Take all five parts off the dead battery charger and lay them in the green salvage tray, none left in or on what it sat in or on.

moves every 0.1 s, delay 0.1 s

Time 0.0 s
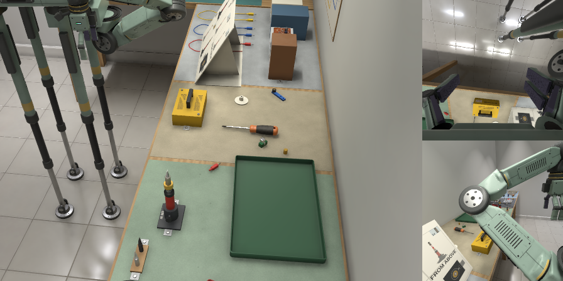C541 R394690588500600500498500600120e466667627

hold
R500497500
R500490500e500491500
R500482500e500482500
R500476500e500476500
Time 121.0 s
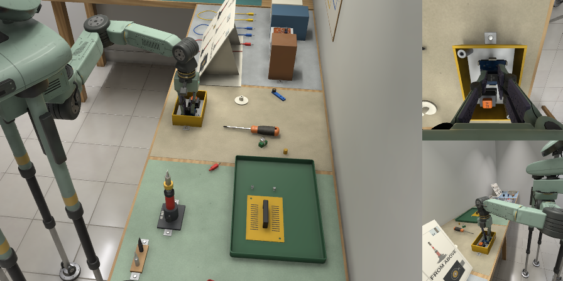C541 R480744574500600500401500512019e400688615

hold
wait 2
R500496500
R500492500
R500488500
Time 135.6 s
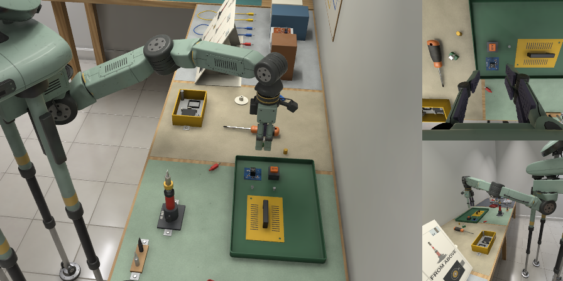C541 R539710497500600500491500400051e464667544

R493493500
R497497500
hold
hold
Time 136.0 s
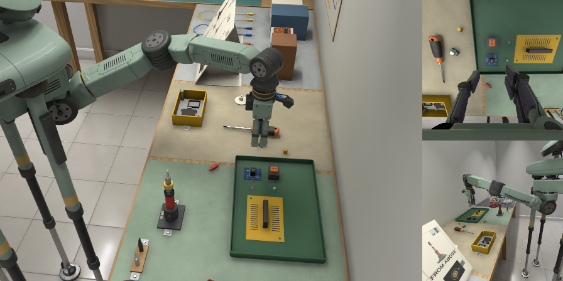C541 R537708497500600500491500400051e463666545

hold
hold
hold
hold
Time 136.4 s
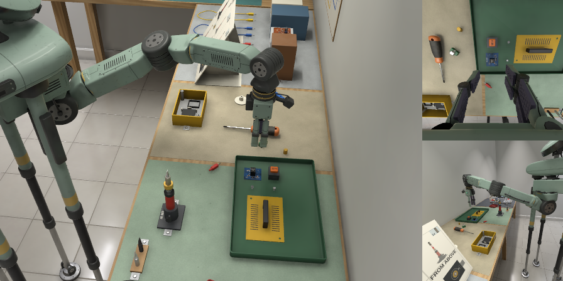C541 R537709497500600500491500400051e463666545

hold
hold
hold
hold
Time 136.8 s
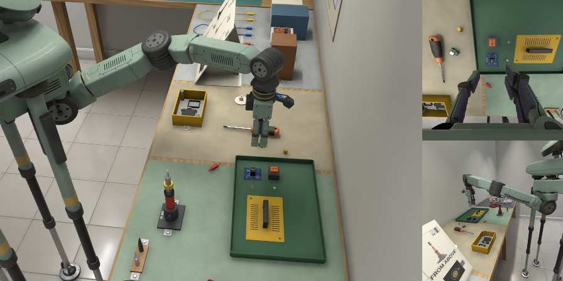C541 R537709497500600500491500400051e463666545

done
